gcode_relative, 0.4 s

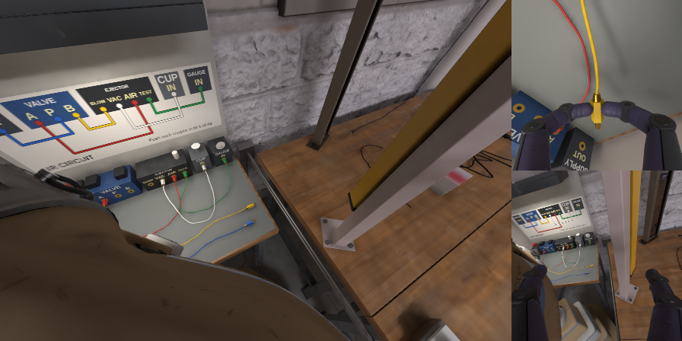R 240 -255 544, 45 78 -44, 76 -59 -27, 126, tips 0 -74 146, 0 74 147. L 14 595 79, 12 27 -96, -97 -17 -17, 8, tips 0 13 130, 0 -12 130. Base. Head 27 51. Camera 79 34 671, 56 29 -78, 45 -89 0

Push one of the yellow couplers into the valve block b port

T1 G91 G1 X0.4 Y0.1 Z0.0
T2 G91 G1 X49.1 Y13.6 Z-5.0 A1.1 B2.1 C-15.5 S0.0
T2 M100 (thumb) 0.0 -1.4 -0.7
T2 M100 (index) 0.0 2.8 -1.9
